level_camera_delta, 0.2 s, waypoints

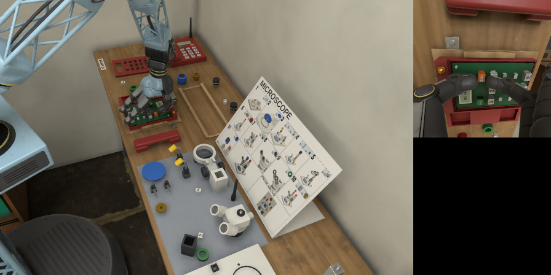R -153 891 974, -11 99 -5, -92 -12 -38, 13, tips 0 -20 158, 30 116 164, 0 17 161, -30 119 162. Base. Camera 933, 4 72 69, 100 -5 0

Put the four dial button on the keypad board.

R494476507500501500499t500500500i500505497m500501499r500504497
